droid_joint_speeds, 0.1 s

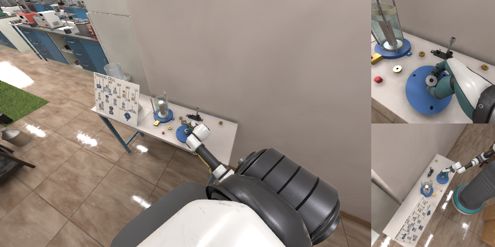R joints -7 17 102 -4 -53 71, 453 -347 39, 37 29 -88, 61 -79 0, 25, tips 15 26 124, 23 66 125, 7 66 125, -10 41 58, -21 40 53. Torso joints 416. Base. Head -35 50. Camera 56 -49 714, 52 -37 -77, -58 -81 0

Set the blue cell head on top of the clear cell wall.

[0.03, 0.20, 0.56, 0.18, -0.59, 0.03, 0.90, 0.010, 0.036, -0.024, 0.004, -0.018, -0.009, -0.009, -0.018, -0.007, 0.001, 0.007, -0.014, -0.004, 0.008, -0.017, 0.000, 0.000, 0.000, 0.00, 0.00, 0.00]
